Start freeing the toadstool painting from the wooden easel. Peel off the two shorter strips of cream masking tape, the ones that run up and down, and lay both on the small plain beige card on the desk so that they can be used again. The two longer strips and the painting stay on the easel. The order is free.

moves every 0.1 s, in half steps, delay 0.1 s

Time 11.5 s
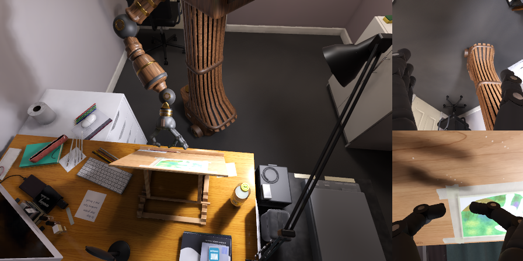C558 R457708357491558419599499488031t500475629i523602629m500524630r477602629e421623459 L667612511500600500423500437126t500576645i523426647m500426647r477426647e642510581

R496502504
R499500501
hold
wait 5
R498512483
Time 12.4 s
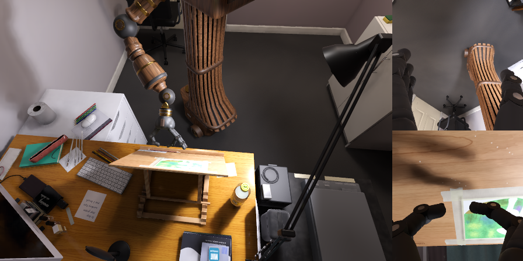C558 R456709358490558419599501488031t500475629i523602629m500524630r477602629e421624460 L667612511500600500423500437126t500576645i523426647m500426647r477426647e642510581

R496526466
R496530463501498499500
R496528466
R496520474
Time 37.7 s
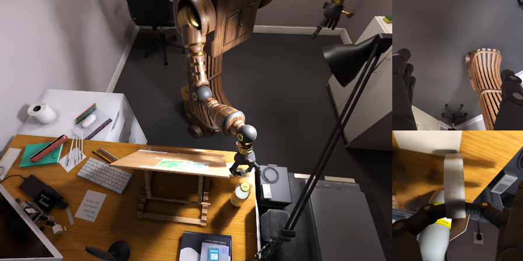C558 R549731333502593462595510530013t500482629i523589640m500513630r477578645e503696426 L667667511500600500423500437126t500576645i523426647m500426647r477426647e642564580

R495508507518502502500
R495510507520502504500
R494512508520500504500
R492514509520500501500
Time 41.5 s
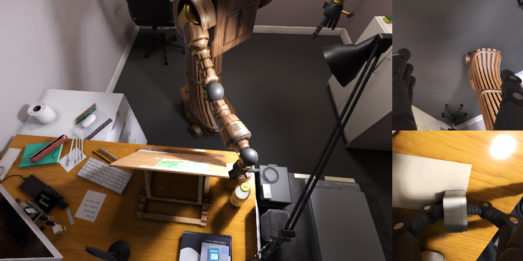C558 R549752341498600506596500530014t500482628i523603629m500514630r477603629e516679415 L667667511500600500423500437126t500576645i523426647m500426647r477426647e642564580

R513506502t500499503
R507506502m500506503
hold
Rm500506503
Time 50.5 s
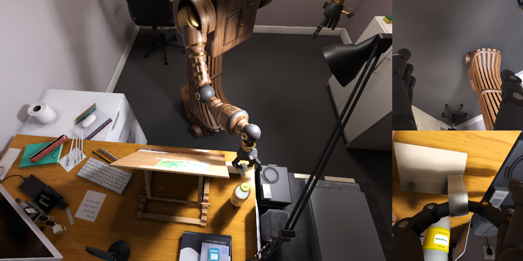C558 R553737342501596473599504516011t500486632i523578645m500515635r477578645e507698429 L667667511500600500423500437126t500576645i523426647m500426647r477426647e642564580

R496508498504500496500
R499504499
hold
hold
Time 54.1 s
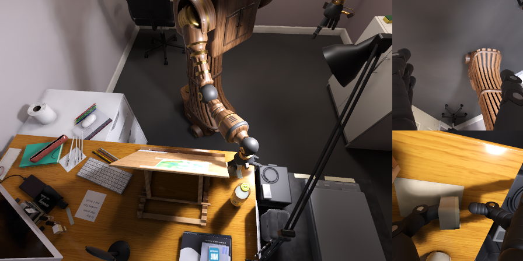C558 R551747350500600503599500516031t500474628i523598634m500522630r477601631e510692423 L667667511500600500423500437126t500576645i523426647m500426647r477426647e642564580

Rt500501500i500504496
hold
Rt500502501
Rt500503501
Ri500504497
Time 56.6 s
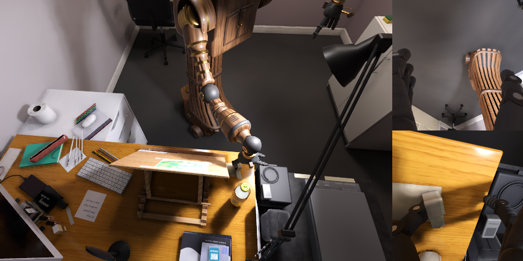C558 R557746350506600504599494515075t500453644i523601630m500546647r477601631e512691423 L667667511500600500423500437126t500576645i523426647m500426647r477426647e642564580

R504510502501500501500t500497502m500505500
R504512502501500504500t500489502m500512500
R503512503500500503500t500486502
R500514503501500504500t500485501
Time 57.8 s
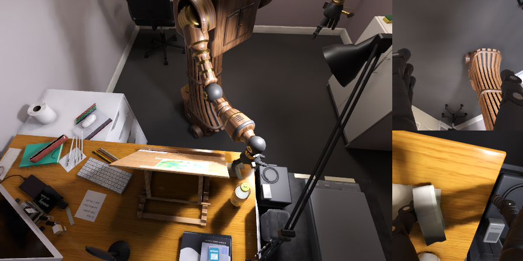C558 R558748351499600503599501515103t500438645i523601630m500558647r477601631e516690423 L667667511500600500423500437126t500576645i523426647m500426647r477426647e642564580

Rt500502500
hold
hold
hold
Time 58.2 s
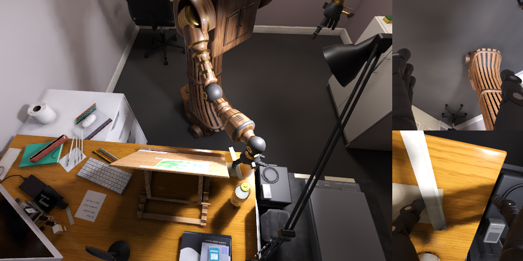C558 R558748351499600503599501515100t500440645i523601630m500558647r477601631e515690423 L667667511500600500423500437126t500576645i523426647m500426647r477426647e642564580

R496500498t500502500i500501499m500498500
R493500495t500510500m500490500
R492500494500498500500t500511500m500489500
R493498495t500510500m500489499
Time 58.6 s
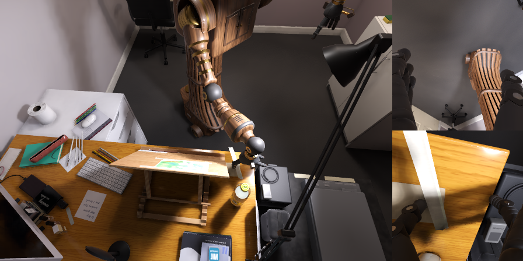C558 R557748350499600503599501515090t500445645i523601631m500552647r477601631e515690423 L667667511500600500423500437126t500576645i523426647m500426647r477426647e642564580

R495498497t500495500m500488493
R495500497497500500500m500488488
R493500495m500488486
R490500495m500489491
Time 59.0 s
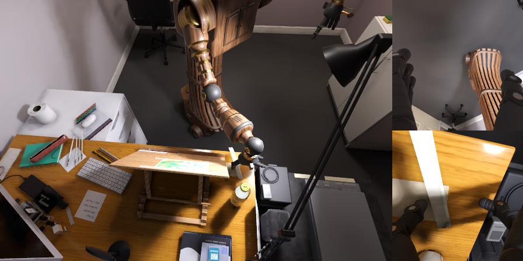C558 R555748349499600502599501516075t500443645i523601631m500536638r477601631e514690423 L667667511500600500423500437126t500576645i523426647m500426647r477426647e642564580

R490498495m500489495
R492500497t500516500i500501499m500494499r500500499
R493500495500498500500t500510500i500502498m500497499r500501499
R493500495t500514495m500498500r500502498
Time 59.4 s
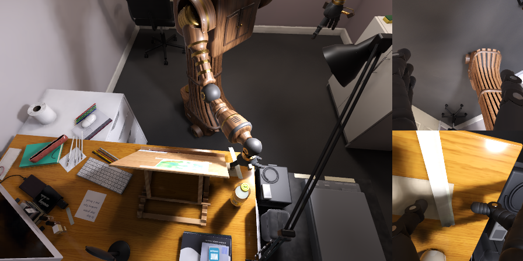C558 R554748348499600502599501516059t500448645i523600631m500525631r477600632e513690422 L667667511500600500423500437126t500576645i523426647m500426647r477426647e642564580

R493498495t500509493
R493498495497500500500t500505495m500499500
R493498495t500503496
R492500497t500509492
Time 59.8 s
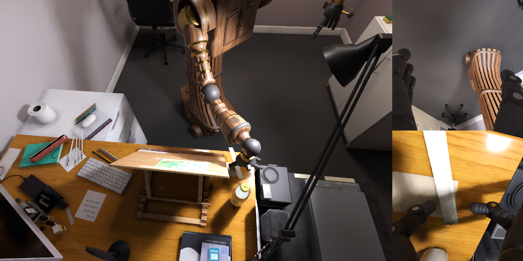C558 R552748347499600501599501517047t500460639i523600631m500524631r477599632e512690422 L667667511500600500423500437126t500576645i523426647m500426647r477426647e642564580

R493502495t500513490
R493506495500498500500t500512492
R493506495t500501499i500502498m500493497
R493506495t500508497i500499500m500481490r500500499
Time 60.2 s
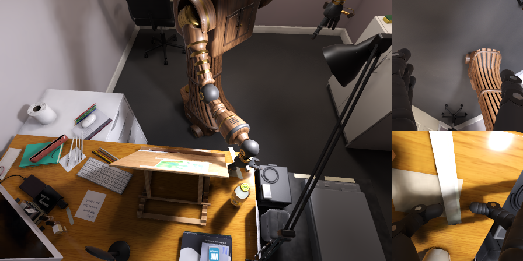C558 R550749346499600501598501518034t500472629i523600631m500524631r477599632e511690421 L667667511500600500423500437126t500576645i523426647m500426647r477426647e642564580

R493506495497500500500t500503499i500504497m500501500r500504496
R493506495t500503499i500504496r500503498
Ri500504496r500502498
Ri500504496m500505502r500504496
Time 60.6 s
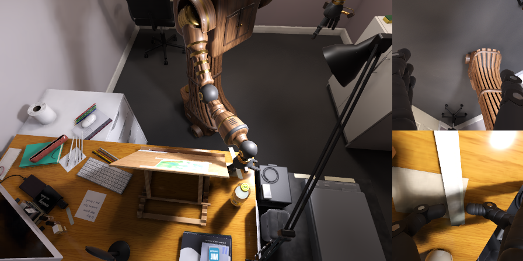C558 R549750345499600500598501518028t500475629i523599632m500520629r477600632e510690421 L667667511500600500423500437126t500576645i523426647m500426647r477426647e642564580

Ri500504496r500503497
Ri500504496
R499500501
R499506501500500497500
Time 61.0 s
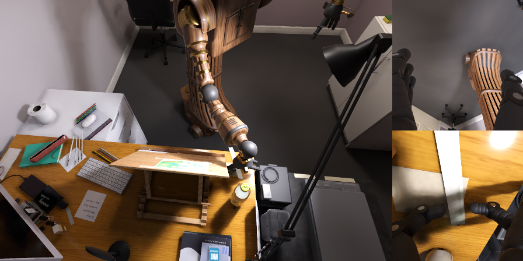C558 R549750345499600499598501518031t500475629i523599633m500523631r477602629e510690421 L667667511500600500423500437126t500576645i523426647m500426647r477426647e642564580

R499512501502500496500
R499512501502500496500i500504496
R500510500
R500510500500500497500
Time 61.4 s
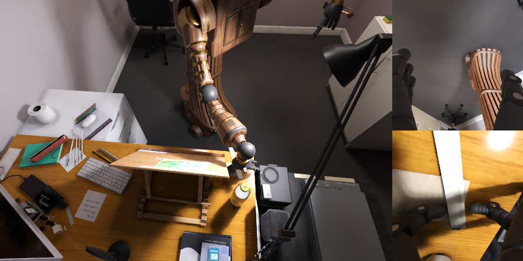C558 R549752345501600500598499518031t500475628i523598633m500523631r477603629e510690421 L667667511500600500423500437126t500576645i523426647m500426647r477426647e642564580

R500512500i500504496
hold
Rt500499502
Rt500499503
hold
Rt500502502m500496500
R501508501t500509502m500495500
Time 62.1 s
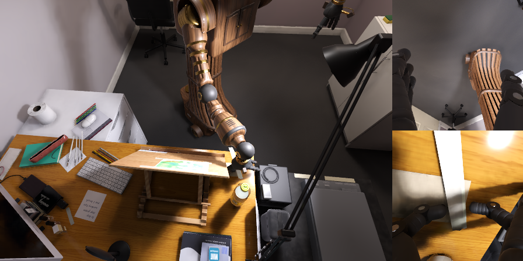C558 R549753345502600500598498518030t500476627i523598633m500523631r477603629e509690421 L667667512500600500423500437126t500576645i523426647m500426647r477426647e642564580

R501506501502498496500m500495500
R501504501502500493500t500502501m500495500
R501504501502500493500t500495501m500495500
Rt500497500m500498499r500499501
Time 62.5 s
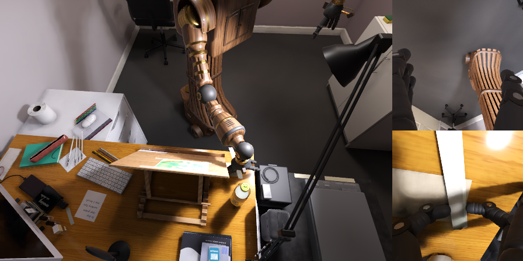C558 R548752345504600500598496518019t500482628i523598633m500518631r477603629e508691421 L667667511500600500423500437126t500576645i523426647m500426647r477426647e642564580

Rt500500499i500502498m500497498r500496504
R499504501501500499500t500501500i500499500r500494505
R499504501t500503500i500499501m500496498r500494505
Ri500499500m500497499r500494504
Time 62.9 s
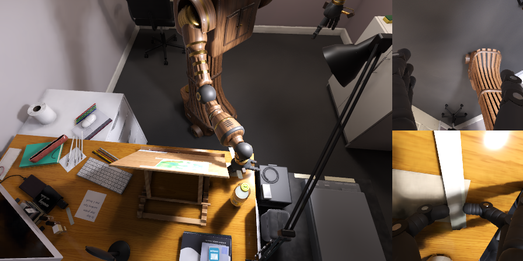C558 R549752345506600501598494518017t500480627i523596635m500514629r477600632e507691421 L667667511500600500423500437126t500576645i523426647m500426647r477426647e642564580

Rt500503501i500501499r500494505
Ri500500499m500498500r500494504
Rt500503500i500496503
Rt500503500i500494504m500498500r500499501
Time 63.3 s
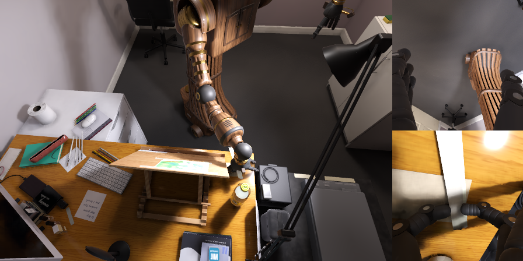C558 R548752345506600501598494518012t500482627i523595636m500511628r477593637e507691421 L667667511500600500423500437126t500576645i523426647m500426647r477426647e642564580

Rt500503500m500498500r500498501
Rt500502502i500505496m500504503r500511491
R504506502t500502502i500507495r500509493
R505508503501500499500t500502502i500513489m500504502r500511491
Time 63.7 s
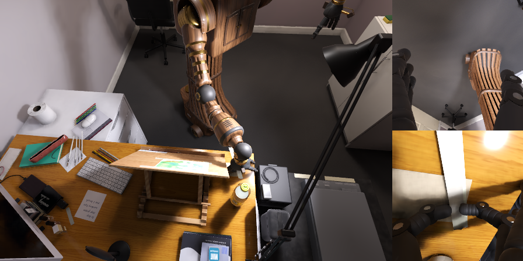C558 R548752345506600501598494518010t500483628i523592638m500510629r477592638e507691421 L667667511500600500423500437126t500576645i523426647m500426647r477426647e642564580

R508508503502500496500i500508493
R511510503t500502502i500504496m500502501
R510510505t500502501r500501499
R507510505t500501502
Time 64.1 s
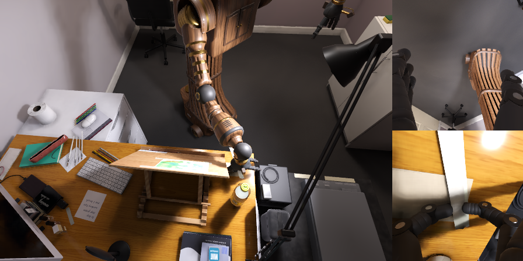C558 R549752345508600501598492518011t500485628i523602629m500513630r477602629e507690421 L667667511500600500423500437126t500576645i523426647m500426647r477426647e642564580

R507508505t500500502
R508508503i500500501
Rt500500502
Ri500500501
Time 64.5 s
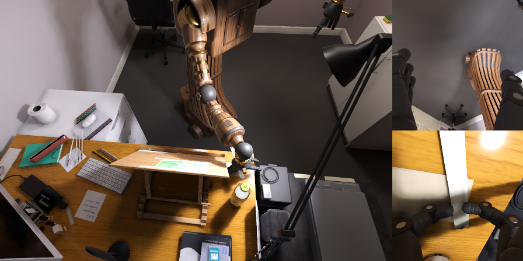C558 R550752345508600501598492518011t500485629i523603629m500514631r477602629e508690421 L667666511500600500423500437126t500576645i523426647m500426647r477426647e642564580

hold
hold
Ri500501499
hold
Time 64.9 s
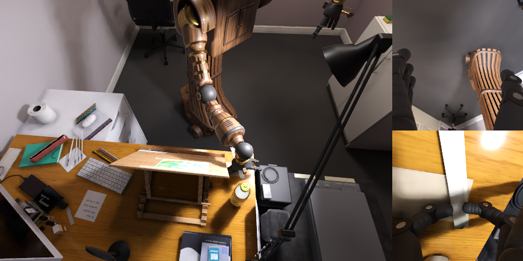C558 R550752345508600501598492518012t500485629i523601631m500514631r477602629e508690421 L667667512500600500423500437126t500576645i523426647m500426647r477426647e642564580

Rt500499502m500501500
R505504503t500490502m500508500
R505496503t500488502
R504494499500500503500t500488501
R503492492498500507500t500491500m500503500
R505494488498500513500t500497499
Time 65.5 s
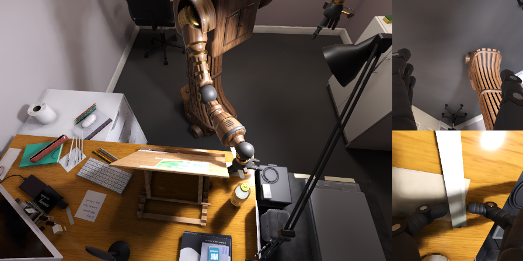C558 R551751345507600501598493518028t500475630i523601631m500521631r477602629e509690421 L667667511500600500423500437126t500576645i523426647m500426647r477426647e642564580

R506498486498500515500t500502499
R506504489498500513500
R502510496t500503500
R500512500499500501500t500502500
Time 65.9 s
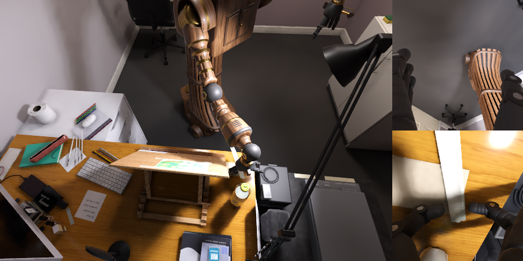C558 R552751342497600500598503518031t500474629i523601631m500522631r477602629e515685419 L667667511500600500423500437126t500576645i523426647m500426647r477426647e642564581

R499512501499500501500
R499510501
hold
hold
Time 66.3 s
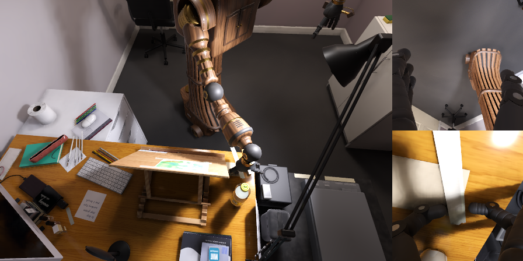C558 R552753342496600499598504518029t500475629i523601631m500522630r477602629e516684419 L667666512500600500423500437126t500576645i523426647m500426647r477426647e642564580

hold
hold
Rt500508500m500496501
Rt500509500
Rt500503501m500496501
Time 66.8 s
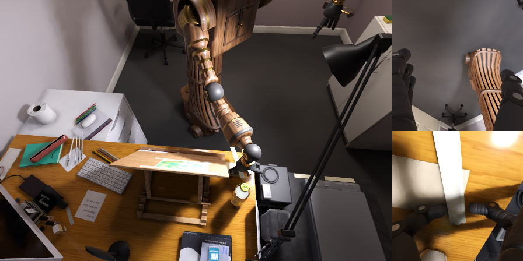C558 R552753342496600499598504518027t500477628i523601631m500522630r477602629e516685419 L667667512500600500423500437126t500576645i523426647m500426647r477426647e642564580

Rt500496501m500496501
Rm500496501
Rm500496501
Rt500501500i500501499m500499500r500499501
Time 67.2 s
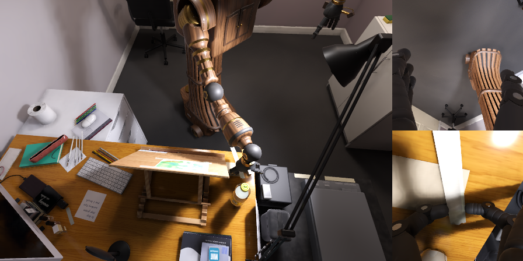C558 R552753342496600499598504518021t500478628i523601631m500517630r477602629e516685419 L667667512500600500423500437126t500576645i523426647m500426647r477426647e642564580

Rt500503499i500499501m500498498r500497503
Ri500497502r500495504
Rt500504500i500497503m500497499r500494505
Rr500494505
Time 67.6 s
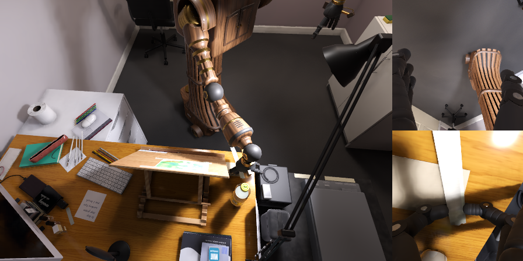C558 R552753342496600499598504518018t500479627i523599632m500515629r477600631e516685419 L667667511500600500423500437126t500576645i523426647m500426647r477426647e642564580

Ri500496503r500495504
Rr500495504
Rr500497502
Ri500497502
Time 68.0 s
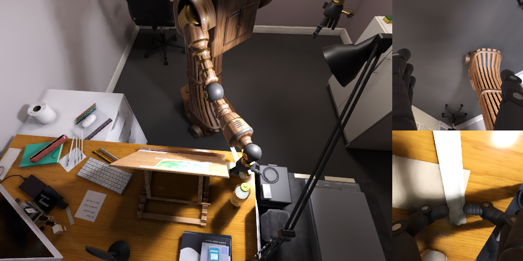C558 R552753342496600499598504518017t500480627i523595635m500515629r477593637e516685419 L667667511500600500423500437126t500576645i523426647m500426647r477426647e642564580

hold
hold
Ri500498501r500499500
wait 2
R501506501502500496500
R501506501502500490500
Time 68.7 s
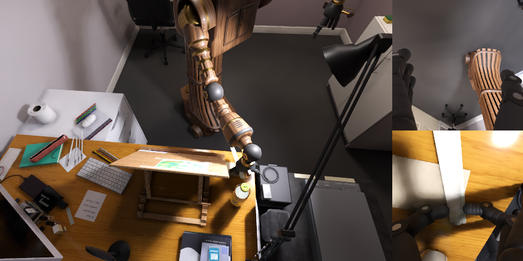C558 R552753342496600499598504518017t500480627i523591638m500515629r477590638e516685419 L667667511500600500423500437126t500576645i523426647m500426647r477426647e642564580

R500504500502500487500
R500504500502500487500
R500504500503500489500
R501504501503500489500
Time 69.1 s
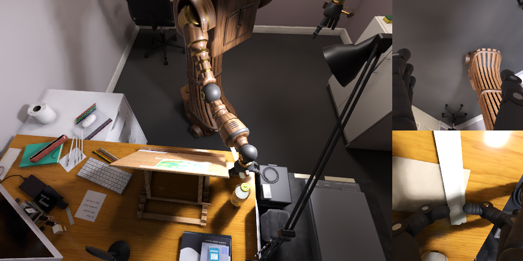C558 R552753342504600500598496518017t500481627i523591638m500515630r477591638e513686419 L667667511500600500423500437126t500576645i523426647m500426647r477426647e642564580

R501504501502500487500
R501504501503500489500
R499504501502500493500
hold
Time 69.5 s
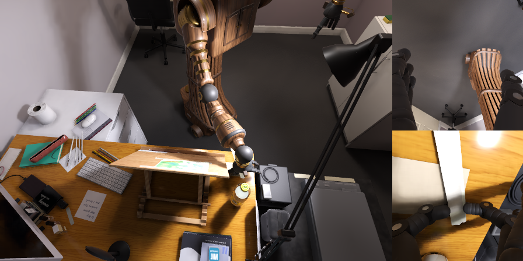C558 R552752342512599502598488518016t500481627i523591638m500515630r477591638e510687418 L667667511500600500423500437126t500576645i523426647m500426647r477426647e642564580

R501506501
hold
R501504501
R501496501501500501500
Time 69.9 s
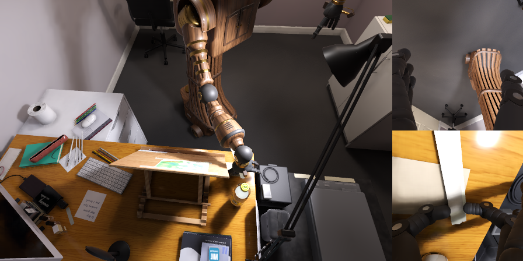C558 R552752342512599501598488518016t500481627i523591638m500515630r477591638e509687418 L667667511500600500423500437126t500576645i523426647m500426647r477426647e642564580

R501488501501500507500
R501480501498500510500t500502500m500495498
R500476500495502510500
R499478499495504507500t500503500
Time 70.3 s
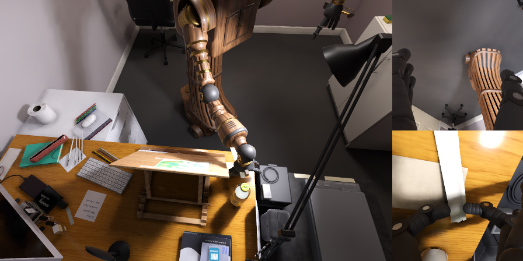C558 R552749342507600501598493517015t500481628i523591638m500514630r477591638e511687419 L667667511500600500423500437126t500576645i523426647m500426647r477426647e642564580

R499480499495504507500m500495498r500500501
R497484497495504507500t500504499i500498502m500494498r500498502
R500486497496506504500t500505498i500496503m500493497r500496503
R499490499t500506498i500494503m500492497
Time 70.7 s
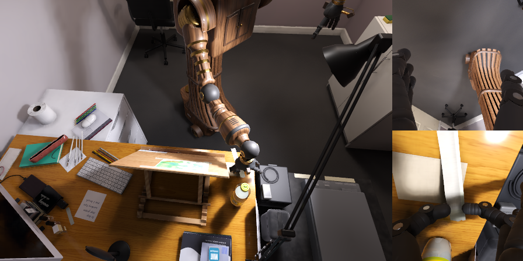C558 R552745341502600497599499514014t500481629i523590639m500513630r477590639e512687419 L667667511500600500423500437126t500576645i523426647m500426647r477426647e642564580

Rt500506497i500496502m500491496r500496502
Rt500507497i500496502m500490495r500496502
Ri500495503r500495502
R499500499501502501500i500494503r500495503
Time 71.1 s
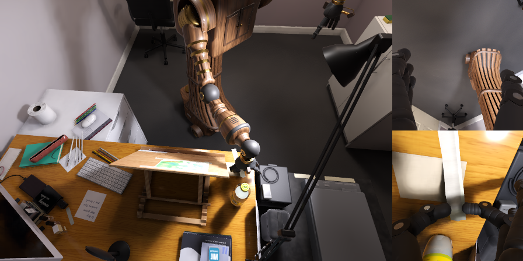C558 R552745341501600496599499513014t500482629i523584642m500513630r477585642e512688420 L667667511500600500423500437126t500576645i523426647m500426647r477426647e642564580

R499494499500504503500r500494503
R499490499500506503500i500497501m500491495
R497488500500510503500i500498501m500491496
R497488500498512504500t500506497m500492496
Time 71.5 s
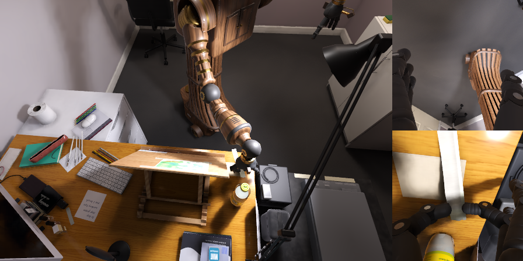C558 R552743341499600497600501509013t500482629i523579644m500513630r477579645e512687419 L667667511500600500423500437126t500576645i523426647m500426647r477426647e642564580

R496490498498512504500
R497492497500510503500t500505497m500493496
R497494497499510501500m500493497
R497496497497510503500m500494497
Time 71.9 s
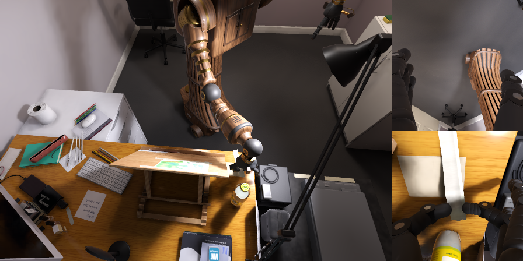C558 R551741340497600496600503501013t500483629i523578645m500513630r477578645e513686419 L667667511500600500423500437126t500576645i523426647m500426647r477426647e642564580

R496498496499510501500
R495498494499512501500
R495502494499512501500
R495510491497510500500
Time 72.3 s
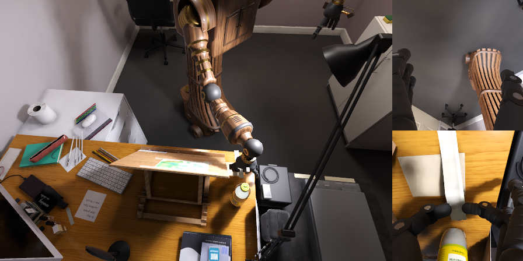C558 R550741339495600495600505492013t500483629i523578645m500513630r477578645e513686418 L667667511500600500423500437126t500576645i523426647m500426647r477426647e642564580

R495516488495508497500
R495520486495506497500
R495524486496504496500
R495526486497502494500
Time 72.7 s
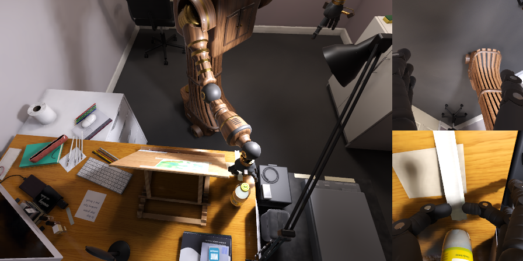C558 R549745336496600492599503487013t500483629i523578645m500514631r477578645e513685418 L667667511500600500423500437126t500576645i523426647m500426647r477426647e642564580

R498524486500500494500
R499520487503500497500
R499512493
hold
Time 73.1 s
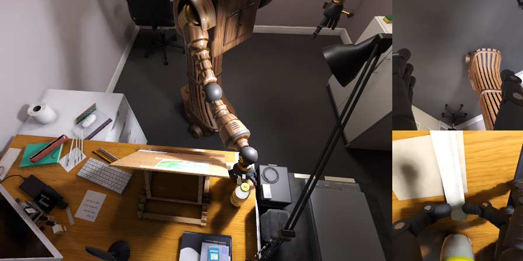C558 R549749333500600493599499487013t500483629i523580644m500514631r477578645e514682416 L667667511500600500423500437126t500576645i523426647m500426647r477426647e642564580

hold
hold
Rt500504498i500501500m500494497r500502499
Rt500500499i500505497m500500499r500511494
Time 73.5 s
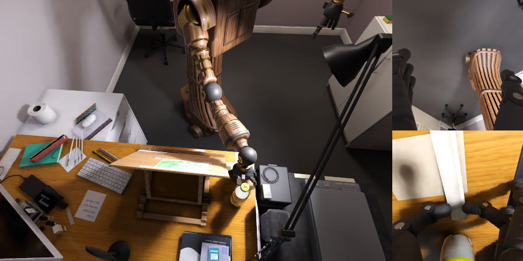C558 R548750333501600493599498487013t500483629i523580644m500514631r477578645e514681415 L667667511500600500423500437126t500576645i523426647m500426647r477426647e642564580

Rt500495500i500517490m500506500r500517489
Rt500494500i500512493m500508500r500520487
Rt500493501i500514490m500509501r500515489
R501498501500500500500t500492502m500510502r500508494
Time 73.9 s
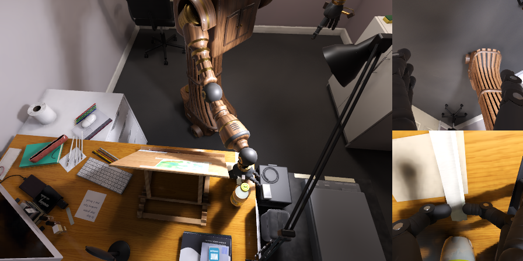C558 R549751333500600493599500487017t500482628i523594636m500516629r477598633e514681415 L667667511500600500423500437126t500576645i523426647m500426647r477426647e642564580

R499498501t500493502i500507494m500504501r500502498
Rt500493501m500501500r500503498
Rt500494501m500499500r500502498
hold
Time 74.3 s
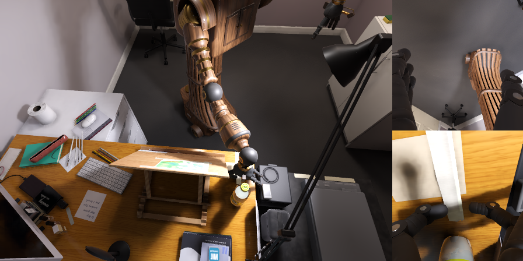C558 R549750333500600493599499487029t500476628i523602630m500523631r477602630e514681415 L667667511500600500423500437126t500576645i523426647m500426647r477426647e642564580

hold
Rt500499501
Rt500501501
hold
